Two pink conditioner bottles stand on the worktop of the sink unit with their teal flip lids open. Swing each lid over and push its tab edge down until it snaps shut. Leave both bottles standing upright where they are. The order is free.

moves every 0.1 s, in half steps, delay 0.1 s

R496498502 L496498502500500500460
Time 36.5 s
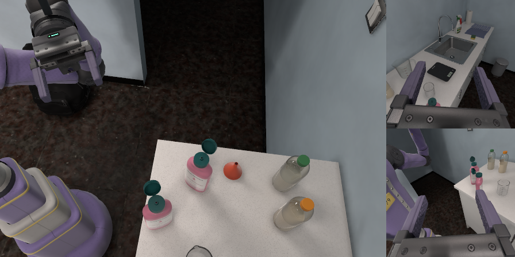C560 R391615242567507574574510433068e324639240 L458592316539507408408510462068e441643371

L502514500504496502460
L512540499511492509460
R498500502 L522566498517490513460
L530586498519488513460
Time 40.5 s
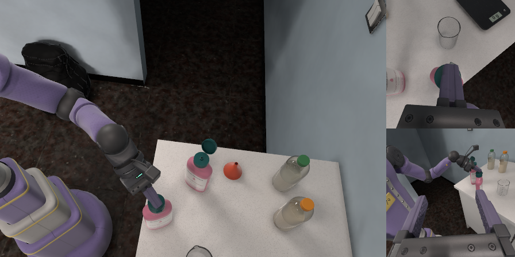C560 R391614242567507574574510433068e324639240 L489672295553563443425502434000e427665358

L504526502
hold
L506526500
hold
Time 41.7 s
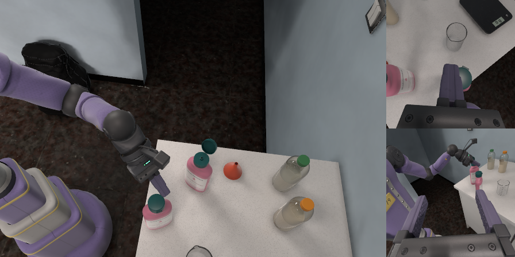C560 R391614242567507574574510433068e324639240 L496663304554564445427503432000e432660361

L560478579500494498500e519474517
L562484579500494496500
L562490581500494496500
L562494581500492498500
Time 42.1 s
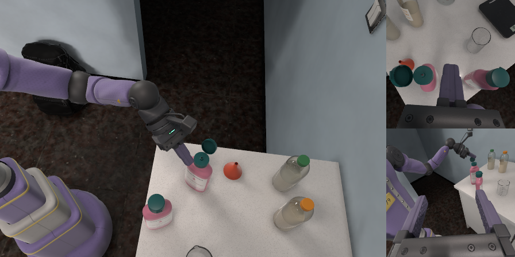C560 R392615242567507574574510433068e324639240 L510660321557563447430504429000e436654366

L560496581500492498500
L558498581500494496500
L549500568500494496500
L534502549500494498500
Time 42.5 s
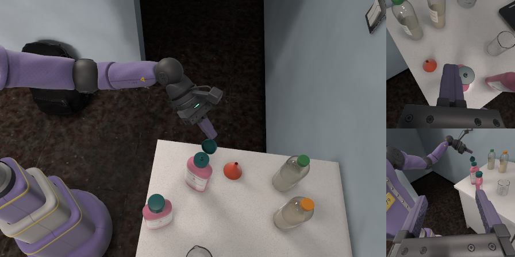C560 R392614242567507574573510433068e324639240 L523659337560561449433504426000e440646369

L516502525
L503500508502498498500
L496498502
hold
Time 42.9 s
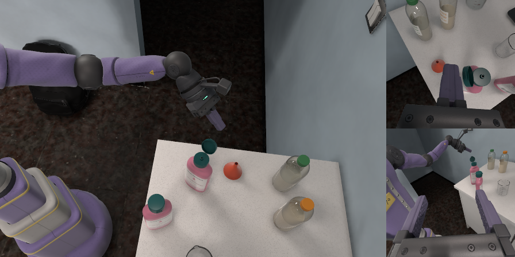C560 R391615242567507574574510433068e324639240 L526660341561561450434505425000e442644369

hold
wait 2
L494498500
L492496499
L492496501
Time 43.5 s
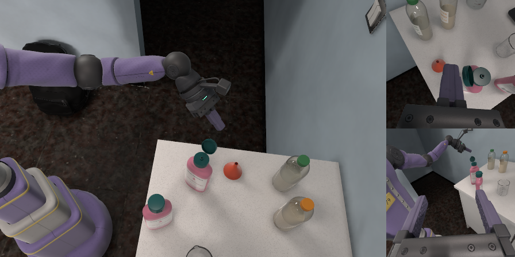C560 R392615242567507574574510433068e324639240 L525660341561561450434505425000e441645369

hold
hold
L494532498e495518486
L492564495e490530479
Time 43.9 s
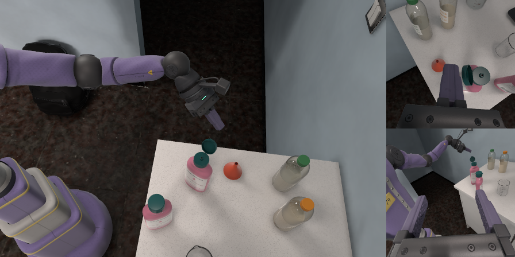C560 R391615242567507574574510433068e324639240 L525663341561561450434505425000e441646368

L490562493
L490542493
L490514493
L490494493
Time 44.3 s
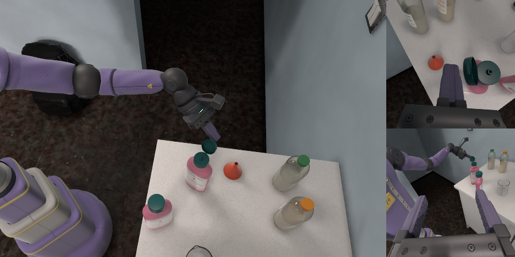C560 R392615242567507574574510433068e324639240 L524672339561561450434505425000e439650366

L487482491
L485478487
L483476483
L482476477
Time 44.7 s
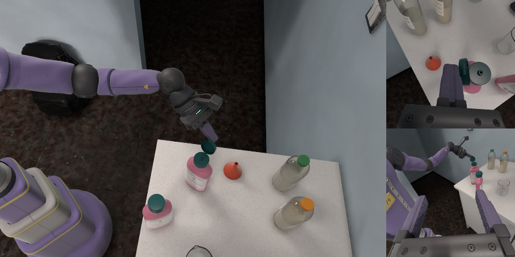C560 R391615242567507574574510433068e324639240 L522668336562561450434505425000e438651367

L478482472
L476488472
L476496472
L478508474
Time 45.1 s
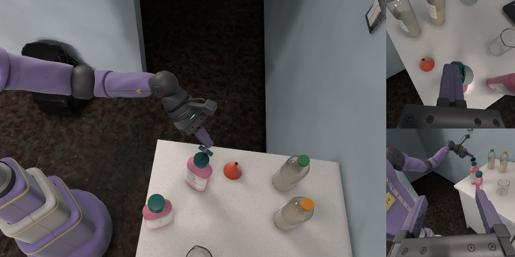C560 R391615242567507574574510433068e324639240 L518666330562561451434505425000e436654367

L480518478
L483522483
L489522489
L496522500
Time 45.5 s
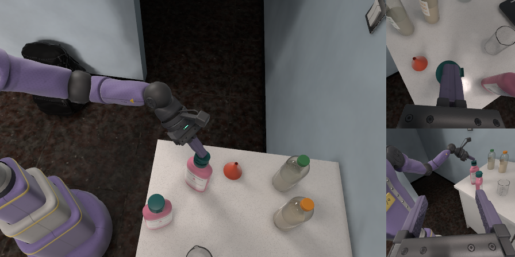C560 R391615242567507574574510433068e324639240 L515671326561561450434505425000e434657366

L502522504
L502524504
L502524502
hold
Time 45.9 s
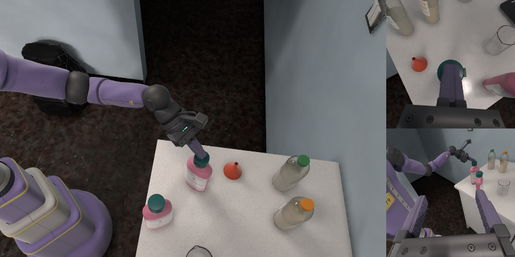C560 R390615242567507574574510433068e325639240 L515672326563559450434506425000e434657365

hold
hold
L496496502
L492468499504500504540e506494498
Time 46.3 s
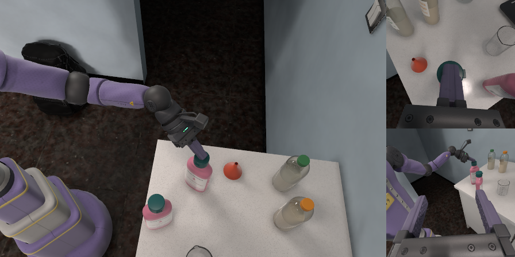C560 R391615241567507574574510433068e325639240 L515672326562561450434505425000e434657365

L488436503502500502540
L477422508500500500540
L463418515500500500540
L450422518500500500540
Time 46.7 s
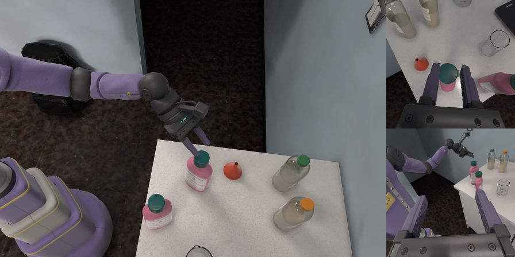C560 R392614242567507574574510433068e324639240 L511657327562561451434505425042e435654369

L452438518
L459456515
L475476508
L490492503
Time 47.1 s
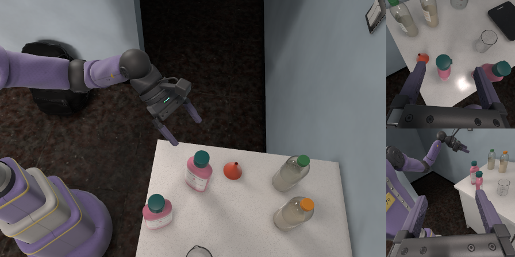C560 R391615242567507574574510433068e325639240 L503647330562561451434506425068e434653372

hold
hold
hold
hold
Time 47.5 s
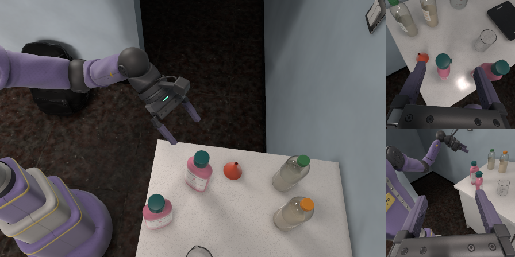C560 R392615242567507574574510433068e324639240 L503647330562561451434505425068e434653372

hold
hold
hold
hold
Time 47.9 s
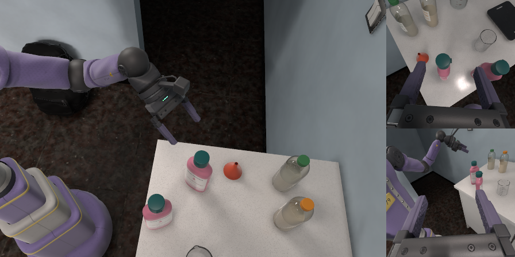C560 R391615242567507574574510433068e324639240 L503647330562561451434506425068e434653372

done
